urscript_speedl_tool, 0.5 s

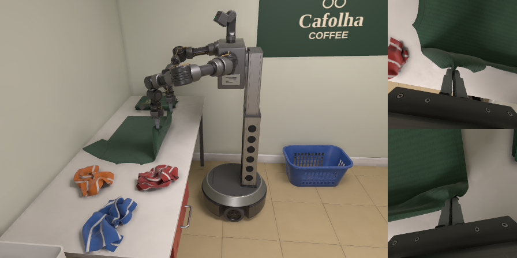R -217 835 1957, 0 100 0, 12 0 99, 3. L -257 744 1495, -1 100 0, 12 0 99, 5. Base. Camera 1723, -2 46 89, 100 4 0

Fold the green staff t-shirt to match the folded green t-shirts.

speedl(in_tool([0.058, 0.000, -0.002, 0.00, 0.06, 0.00]), a=5) # right
rq_move(254) # right
speedl(in_tool([0.127, -0.001, 0.004, 0.01, 0.18, -0.01]), a=5) # left
rq_move(239) # left
set_base([0.000, 0.000, 0.000])
